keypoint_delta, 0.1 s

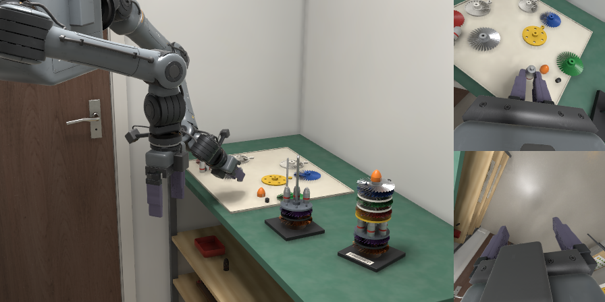R -125 584 1338, 0 100 0, -37 0 -93, 94. L 38 807 2065, 49 64 59, 77 0 -64, 18. Base. Camera 893, 0 33 94, 100 0 0

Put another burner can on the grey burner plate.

R500500500 L530490456484500514512500490 B500500500
